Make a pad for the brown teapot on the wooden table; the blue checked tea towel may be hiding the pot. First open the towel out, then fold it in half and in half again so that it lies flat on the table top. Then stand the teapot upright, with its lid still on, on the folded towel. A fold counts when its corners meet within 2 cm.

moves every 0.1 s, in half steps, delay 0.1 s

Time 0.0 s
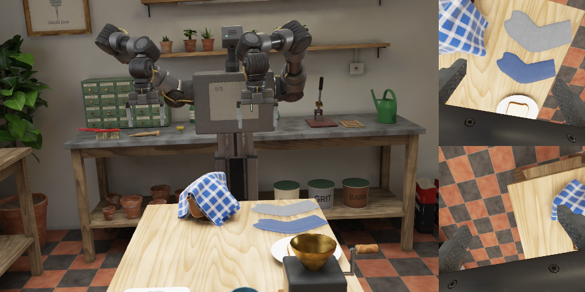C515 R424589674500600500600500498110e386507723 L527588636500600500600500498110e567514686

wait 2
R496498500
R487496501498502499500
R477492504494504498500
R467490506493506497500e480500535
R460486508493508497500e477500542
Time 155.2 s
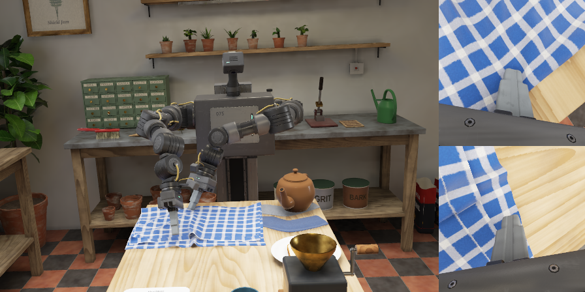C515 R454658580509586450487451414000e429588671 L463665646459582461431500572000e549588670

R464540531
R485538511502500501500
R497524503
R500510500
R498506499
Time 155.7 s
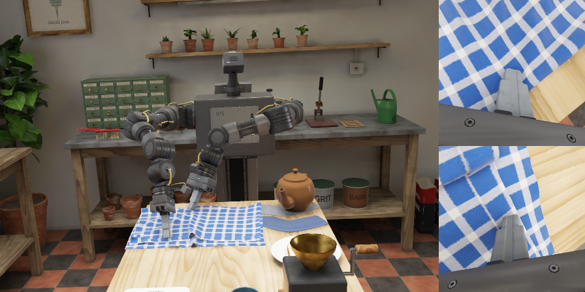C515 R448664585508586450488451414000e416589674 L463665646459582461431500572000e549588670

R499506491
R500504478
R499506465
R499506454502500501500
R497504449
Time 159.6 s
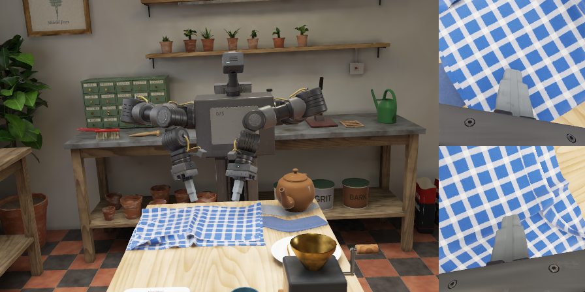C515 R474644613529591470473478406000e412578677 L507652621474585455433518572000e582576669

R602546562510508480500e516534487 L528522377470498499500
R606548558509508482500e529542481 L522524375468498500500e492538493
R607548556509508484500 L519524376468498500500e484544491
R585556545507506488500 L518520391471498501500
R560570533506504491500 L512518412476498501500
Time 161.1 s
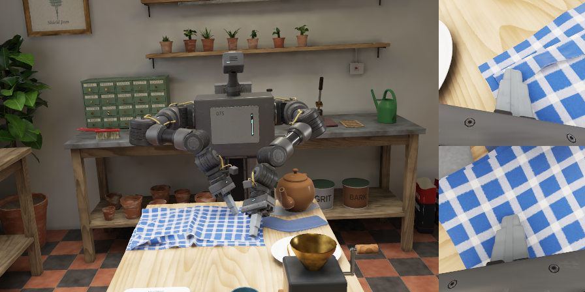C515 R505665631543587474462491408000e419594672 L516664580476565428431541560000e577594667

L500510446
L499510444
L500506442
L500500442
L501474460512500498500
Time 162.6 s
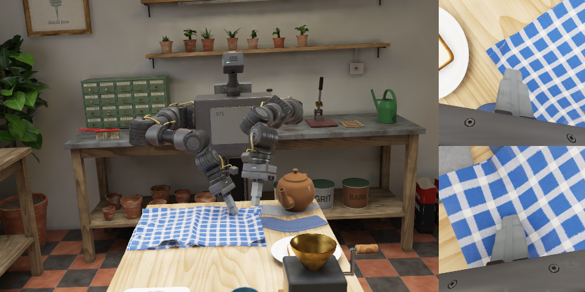C515 R505665631543587474462492408000e420594672 L519639585483593467435515575000e547581672

L502504501502500501500
L500502500
hold
hold
R494484500 L506502511500494500500
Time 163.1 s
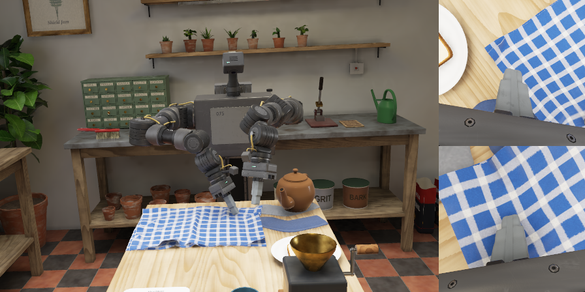C515 R505665631543587474462492408000e419594672 L519639586483593468435514575000e547581672

R487462499501502503510 L514506525500488500500
R467444485500514504509 L520504542500482500500
R448442475501526507516 L519500555500478500510
R431452464501536509500 L508500570497476501500
R421462460498540510517 L496508580494476504519
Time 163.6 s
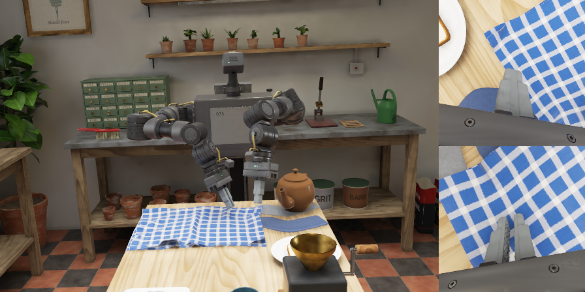C515 R499657628538588472455491411008e417588673 L522640592487593466428514568000e560574671

R418472458496542509500 L483512590489478506500
R420472457496542509509 L475518595488478508512
R425474455495542507500 L465522598488480508500
R431478451491542505507 L458524595489480511510
R441488444491542501500 L445526590489482511500e475488503
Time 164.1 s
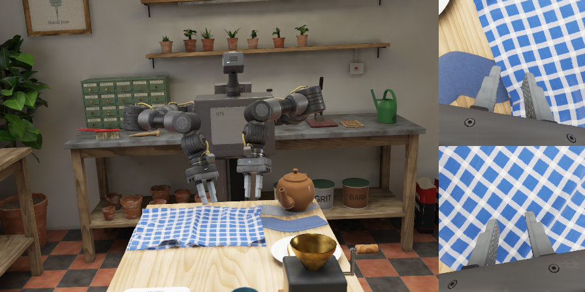C515 R481648618520589459428485432034e414581675 L518643614490589456415515551029e579572670

R451496435491542496507 L436528584488482513507e453484505
R467506426490542494500 L425528573488482513500e425480509
R480518421489540489506 L418528564490482513507e409490511
R494526413488538487500 L411526550492484514500e398502513
R498532409487538484505 L403528543492484514505e397516515
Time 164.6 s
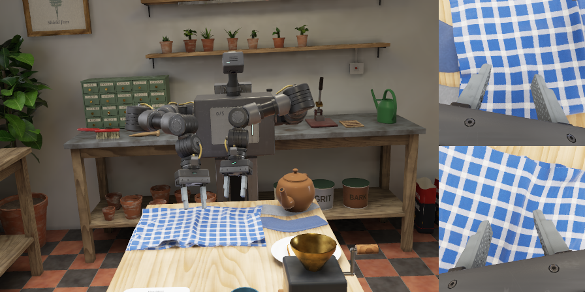C515 R470648601507585448409485462054e418583674 L502649632488583445407511536053e566570671

R503534406486538481500 L399526537492486514500
R507532408486536481503 L402526534493488512504
R505528424488528482500 L415522529494490510500
R505520444490520487500 L433518523496492511500
R504510469494512493500 L459510516497494507500
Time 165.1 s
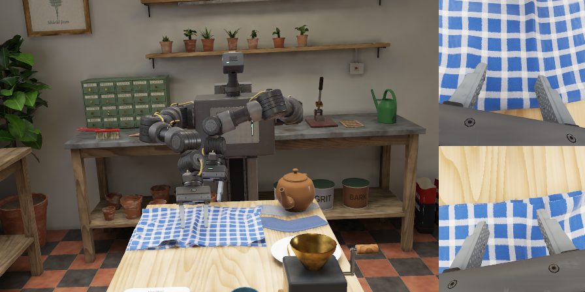C515 R471656579502579439400498493062e433594670 L477656641486578438403502524062e539576676

R505504487 L482502508
R503498497498500499500
R502500501
hold
hold
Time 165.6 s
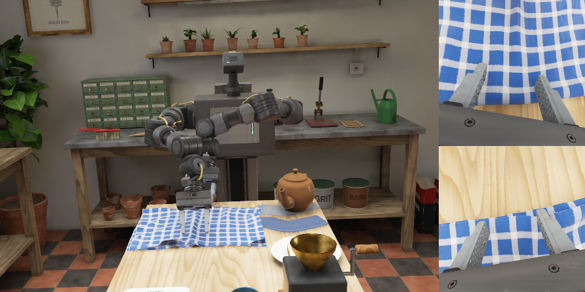C515 R471657576502578437400500497062e434595669 L473657643485577437402500522062e537577677

R500524500 L500524500
R502546501 L500546500
R502552501 L500552500
R501534498 L501534498
R500516500 L502516501
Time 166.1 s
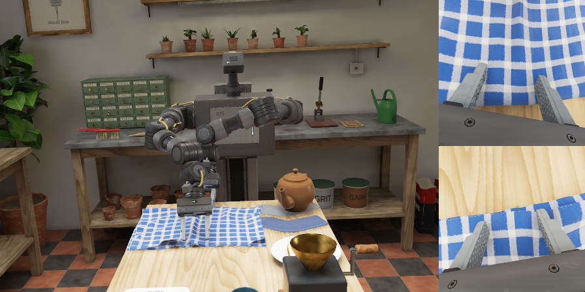C515 R471664576502578437400500497062e435599669 L473664643485577437403500522062e536582676

R499510502500500500490 L502508501500500500490
R500512500
R498512499502500501490 L501510498503500499490
R498512499502500501490 L498508499502500501490
R498512499503500499490 L498508499502500501490
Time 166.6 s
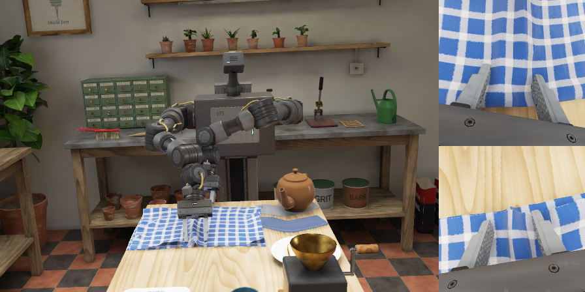C515 R471664576502577436400500497049e434600669 L473665643486576437402500522053e535583676

R498512499503500499490 L499508497502500501490
R498512499504500500490 L501510498503500499490
R500512500504500501490 L501508498503500499490
R501512498502500501490 L501508498503502499490
R501512498502500501490 L499508497502502501490
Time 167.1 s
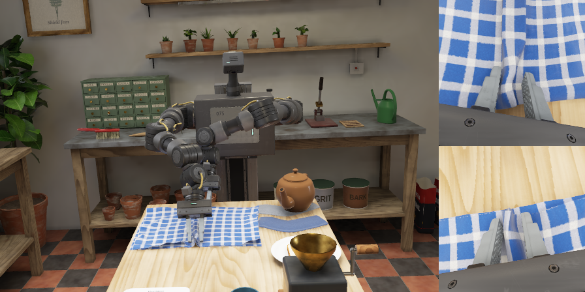C515 R471664576502577436400500497024e435600669 L473665643486576437402500522025e535583676

R498514499503500499490 L498510499502500501490
R498514499502498501492 L501510498503500499492
R496514499502500501494 L501510498503500499492
L501510498503500499494
L501510498503500499494
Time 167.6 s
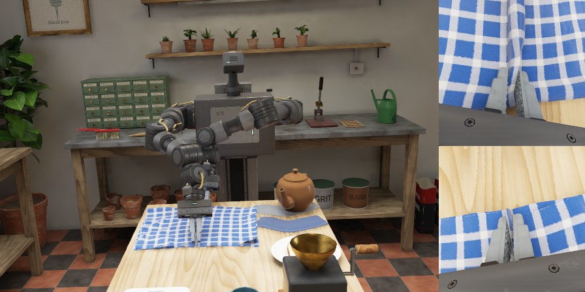C515 R471664576502577436400500497006e434600669 L473665643485576437403500523012e536583676

L501510498503500499495
L501510498503500499495
L501510498503500499495
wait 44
R496492499503500499500 L503488499503502499500
R494468498503502499500 L504464500503504499500
R488432497501506496500 L510430497502508501495
R484406502500512494490 L515406500500514500495e546426499
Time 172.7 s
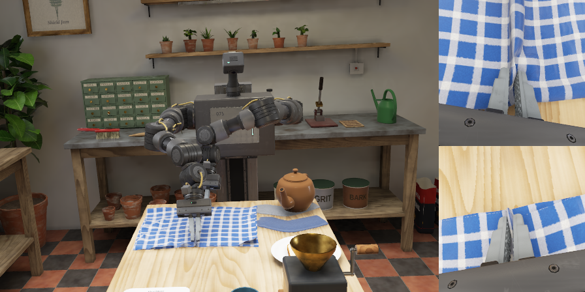C515 R471663576502578437400500498006e434598669 L474662642485577438403500524009e537581676

R475392503500518489500 L524396499499518497495
R467400502500524485500 L530402495500522496500
R457412500501530481500 L535414488501524492500
R452426500502532479500 L536424480500524489500
R453436505502534479500 L537434478498524488500
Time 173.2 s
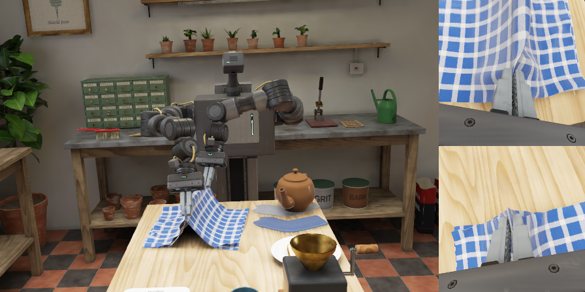C515 R464640576500578437401510514005e431586671 L479640641478577440408503538003e551564676

R452440507500534478500 L536440476498526488500
R453448509500534478500 L535448471496526488500
R453452509498534478500 L531452465496526488500
R455460510498534478500 L531458461495526485500
R455462510498532478500 L527460459493526484500
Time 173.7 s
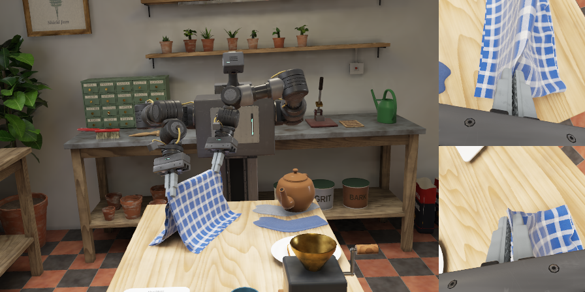C515 R453626578497579438412527540005e426579673 L488626635473578444418513556003e565556677

R457464511498532478500 L525466454491526486500
R456468513496532477500 L524468451491526486500
R460474514496532479500 L523472449491526486500
R462476515495532481500e470488511 L520474445491528486500
R465478516495534481500e473482513 L517478442488530487500
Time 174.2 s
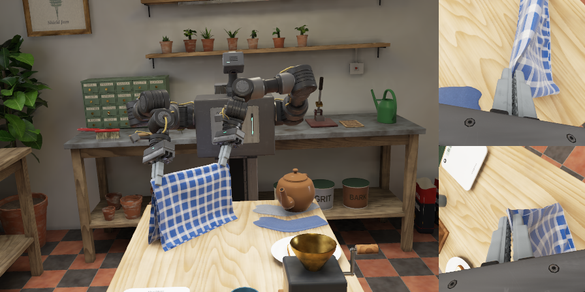C515 R443617580495578438433544560005e418576675 L494617624471578445435526571003e572553678

R467480519495534481500e473478515 L517480440487530488500
R470482520495536481500e477480514 L516482438487530488500
R472486521496536483500e481480514 L513484436487530490500
R475486520496536483500e487480512 L508486432487530490500
R477488521495534485500e489478511 L507488429487532490500
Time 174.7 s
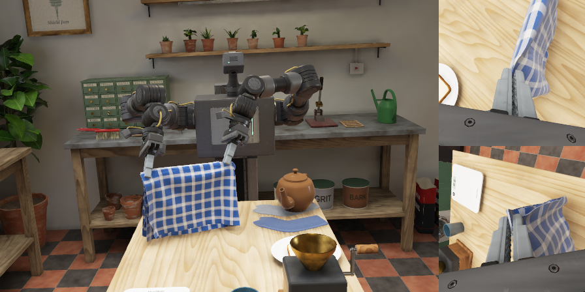C515 R435612585489577437460555573005e412572679 L497612609465576446458539582003e575554677

R481490520493534484500e488478513 L504490426486532492500
R483492521493534484500e494478509 L501492427486532492500
R488496519496530488500e500482506 L501494438487526495500
R492498514497522490500e500488504 L500498452491520496500
R495500507498514495500e504492501 L500500472
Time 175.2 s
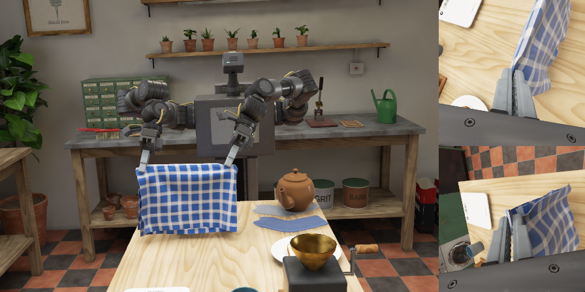C515 R431610589482576437489562578005e409567681 L498610592455573448483550585003e571558675

R497500503
hold
hold
hold
hold
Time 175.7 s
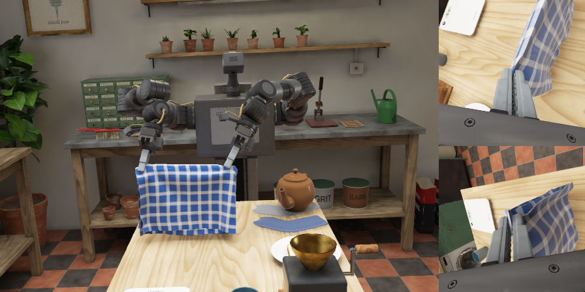C515 R431610590480575437495563577005e410566681 L498609589453572449488552585003e569560675

hold
hold
hold
hold
hold
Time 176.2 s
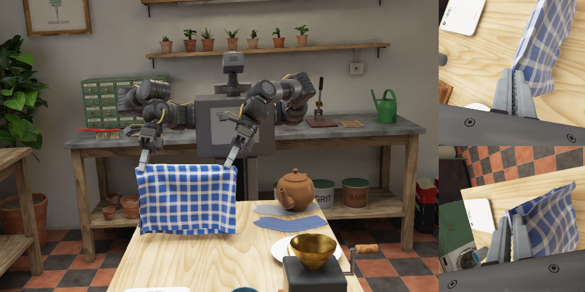C515 R431610590480575437495563577005e410566681 L498609589453572449488552585003e569560675

hold
hold
hold
hold
hold
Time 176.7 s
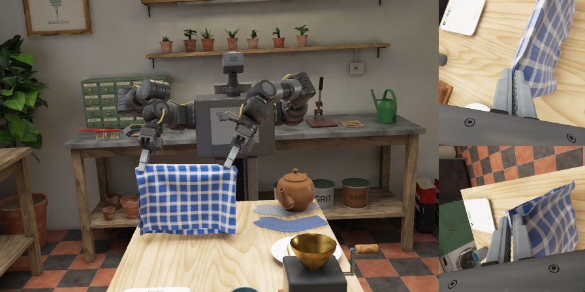C515 R431610590480575437495563577005e410566681 L498609589453572449488552585003e569560675

hold
hold
hold
hold
hold
hold
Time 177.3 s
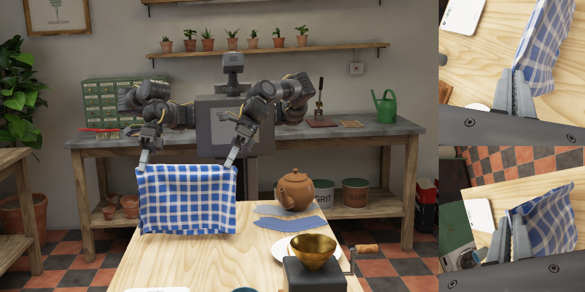C515 R431610590480575437495563577005e410566681 L498609589453572449488552585003e569560675

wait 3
R498514506502500501500 L504514506
R499528513504500500500e491498505 L504528512
R498544525506500500500e483492510 L505546526505500498500
R500550539509500499500e481482516 L507552537508500497500
R500548554512500498500e477480521 L506548554510500497500
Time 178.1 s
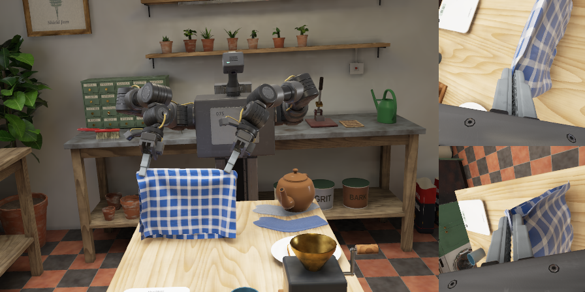C515 R431615593480577439495561579005e408565682 L498615592453573451489551585003e572561674

R500540565512500498500e478474523 L504540564510500497500
R500534569513500499500e479470526 L505534569510500497500
R500536571513500499500e483466526 L505534569510500496500
R501540567513500499500e487472523 L506540565512500496500
R500544565514502497500e483488517 L505544562512500496500
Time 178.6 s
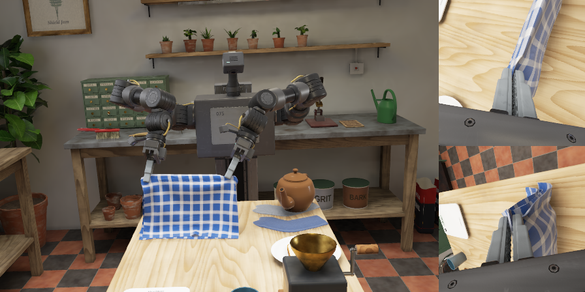C515 R431624608481582446496554584005e403559688 L498624607454577457491544589003e579562674

R499548562514502497500 L506548561512500498500
R500550560513500499500 L504550560510502497500e516506498
R500552558513500499500e489500506 L505552558510502497500
R500552558513500499500e493496508 L506552556510500496500
R500552558513500499500e491502505 L506554556510500496500
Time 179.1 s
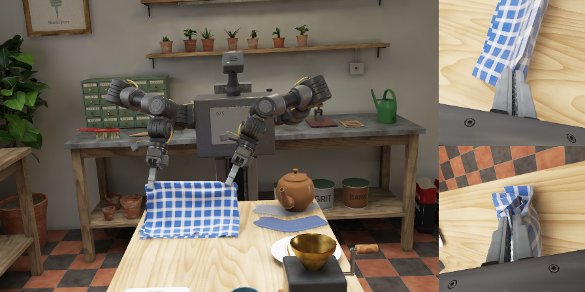C515 R431636622482587455498546589005e399559690 L498635621454581464493537593003e584563673

R500554558513500499500 L506554556510500497500
R500556554513500499500 L504556553510500497500
R498558553513500499500 L504558553510500497500
R498558553512500498500 L505558552510500497500
R500558554512500498500 L505558552510502497500
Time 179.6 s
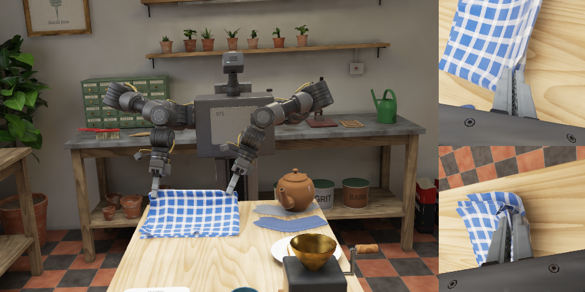C515 R431648635484592463499537593005e396562691 L498648634455584471495530595003e586568672

R500558549511500500500 L504556549510500497500
R500556548509500499500 L504556549508500497500
R498550547507500499500 L506550545505500498500
R498540547506500500500e494516498 L504540545505500498500
R499528540e496508499 L504526538
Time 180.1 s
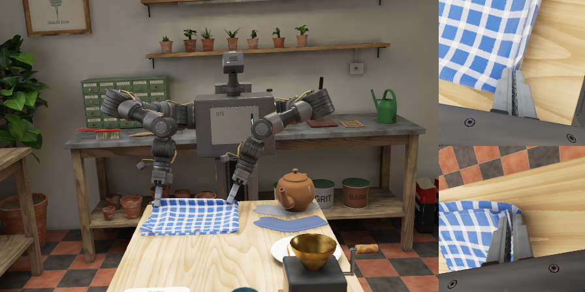C515 R432661646485594469500531595005e393568690 L499660645456586476496525597003e586575670

R500516532e498504499 L505518530
Re497502501 L506512517503498499490
R498506510 L503508510
hold
L501504503501500498500
hold
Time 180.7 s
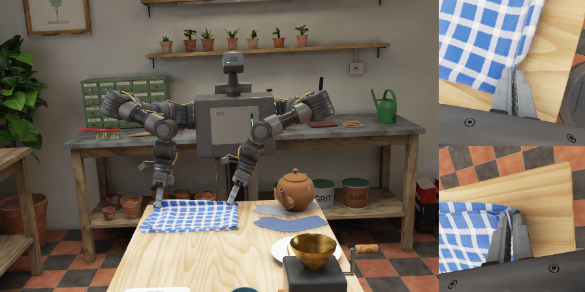C515 R432663651484594470500531595005e393569690 L499662650456587477496524597004e586577669

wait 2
R499486497500500500500 L501488498498498499500
R499464493496500500500 L500466494496498499500
R500436485491498501500 L500438485492498499500
R500418478486498503500 L500418478489496500500e501438518
R499408470483498504500 L501408470485496500500e502434522
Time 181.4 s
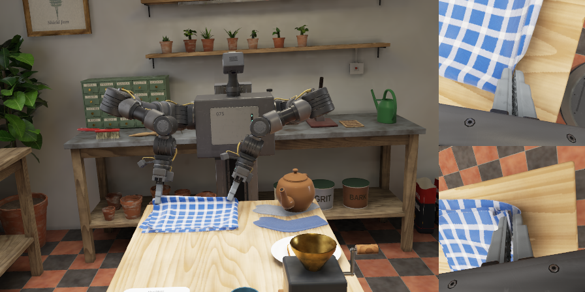C515 R432657649484593467499533594005e392566691 L499657648456586475496526596003e586573671

R498408462481500503500e513436527 L500408461482496501500e502438522
R499412454480500503500e519432529 L500412452482496501500
R497412447479500504500e518440525 L499414448482494501500
R499418444479498504500e512460518 L499418444482494501500
R497420436479498504500 L499422437480496501500
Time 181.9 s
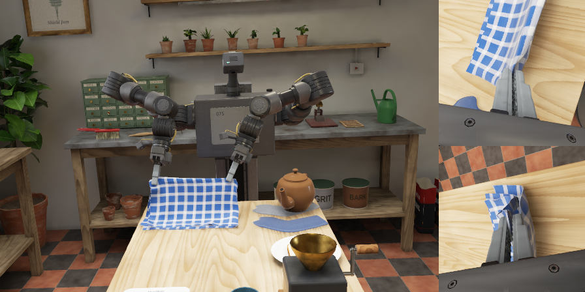C515 R432636640482587453498547588005e395552698 L499635639457582462492539592003e586559676

R497426432479498504500 L497428432482496501500
R497430426479500504500 L497430426482496501500
R497436421479500504500 L499436422482496501500
R496440419480498503500 L500440418482496501500
R495446416480498503500 L497446415482496501500
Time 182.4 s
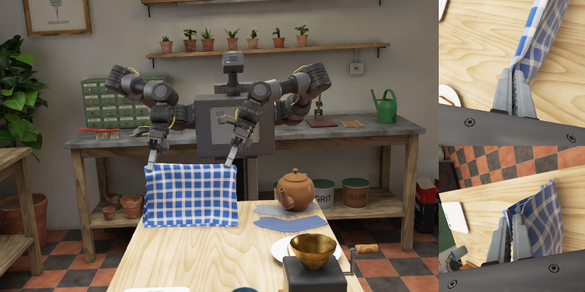C515 R431618623480577439495561579005e398547699 L498617622458575449489552585003e584552679

R496452412480498503500 L496454412485496500500
R496464408481500503500 L498466409485496500500
R497474404484500502500 L497474404487496501500
R496484403486500503500 L498482402488496502500
R495488405488498504500 L497488404488496502500
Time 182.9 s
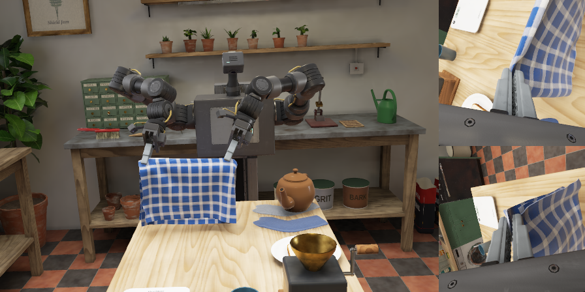C515 R431607602480567428493572569005e403549694 L498607600459568439487562577003e578554677

R495494421490498503500 L498494419491498501500
R497498443493500501500 L500500442
R499514470 L499514470
R501530492e500514494 L501528492
R499550513e486516499 L501548513
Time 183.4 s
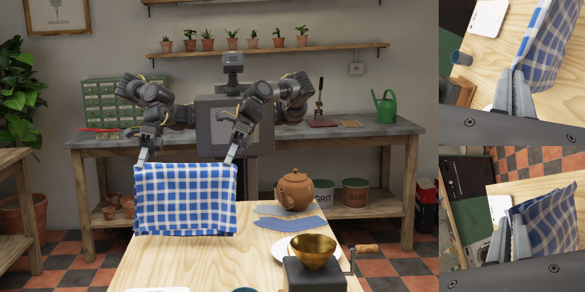C515 R431606585479562424492576564005e410554687 L498606583459564435486566574003e568560675

R500558528e477516504 L501558529
R500550548e468510511 L502550548
R502536565e464500520 L504536564
R502522576e464492524 L504522575e540480507
R503518579e469492524 L504516577
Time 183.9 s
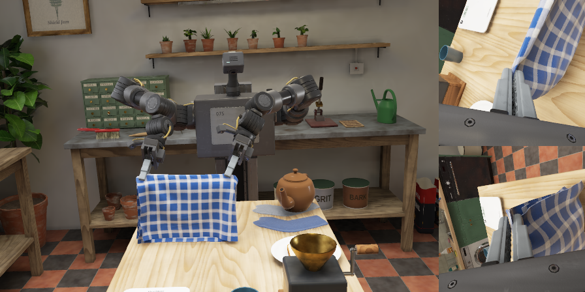C515 R431617592479561424492577564005e405557688 L498617591459564435485566574003e575562673

R504516577e471490523 L504516575
R503518574e476490523 L503516574
R503518574e479490520 L503518574
R503520574e483492517 L503520574
R503526572e487494510 L503526572
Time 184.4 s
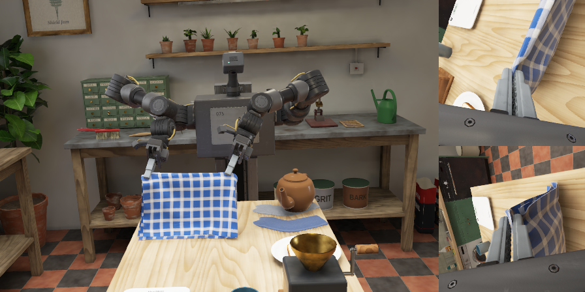C515 R431622610479561424492577564005e398555693 L498622609459564435485566574003e582558676

R502536570503500499500e493498506 L505536569
R501544563505500498500 L503544562503500499500
R502548559507500499500 L502550559505500498500
R500552558509500499500 L502552559507502499500
R502554559509500499500 L502552559509502499500
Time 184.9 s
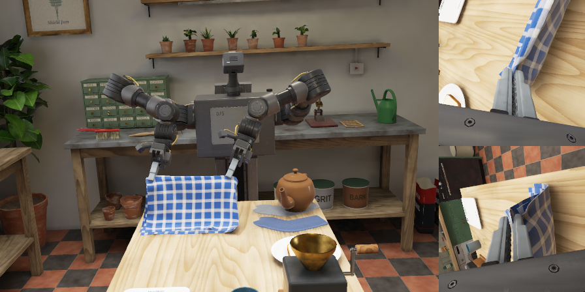C515 R431630627480563425493575566005e396555695 L498630625459565436486565575003e583559675

R502558559512502498500 L505556558513502499500
R503560557517502496500 L503558557516504498500
R502562555521502496500 L502562555520504499500
R501564552524500494500e494518493 L501564552522504498500e497526490
R500566548526500495500 L502566548525506497500e500530489
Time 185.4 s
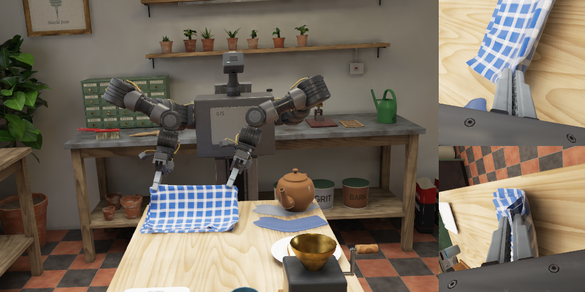C515 R432644641481572433495567574005e396559692 L499644639458572444488556582003e583564673

R502568544528500494500 L502568544525506497500e503536488
R501564539530502495500 L504564538525506497500e507540488
R501556535528502494500 L503556536524504499500e506536490
R501540530521502496500 L503538531520504499500
R500526528514500497500 L502526527513504499500
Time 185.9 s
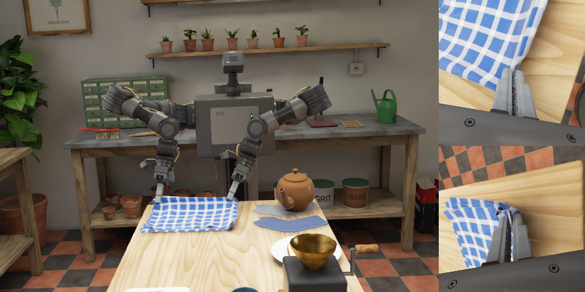C515 R432660651483585451498550587005e395565690 L499659649457582462492539592003e583572670

R500512517507500499500 L501512518507502499500
hold
hold
hold
hold
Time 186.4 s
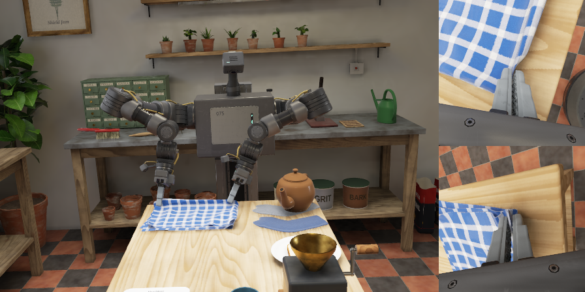C515 R432663654484589456498544590005e393567690 L499663653457584467494533594003e584575670

R499500502
L500502500500500500510
L501502498500500500509
hold
L499498497500500500497
hold
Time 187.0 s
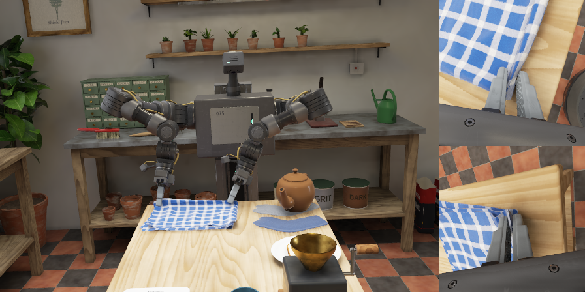C515 R432663654484589456498544590005e393567690 L499663653457584468494533594014e584575670

hold
L499498502500500500520
hold
hold
hold
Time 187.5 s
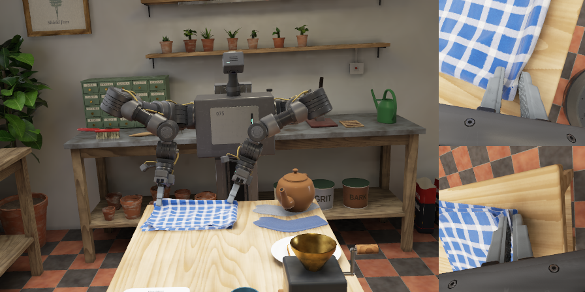C515 R432663654484589456498544590005e393567690 L499663653457584468494533594031e584575670

hold
hold
L500494500502500501506
L502474501504500500500
R500500500503500499500 L493452501506502500508
R500498500504500495500 L468436504507504503500
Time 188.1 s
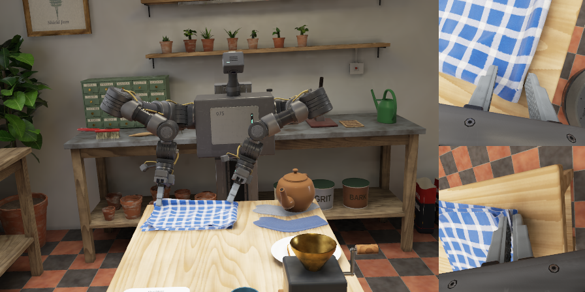C515 R432663654484589456498544590005e393567690 L499661653457584469494532595037e584573670

R499496497506498491500 L439438506507504509500
R499494497506496485500 L411458507507504514500
R499492497507496481500 L394476507507504516500e437508496
R499490497508496480500 L385488508504504517500e424518495
R499490497509496482500 L382490509503502519500
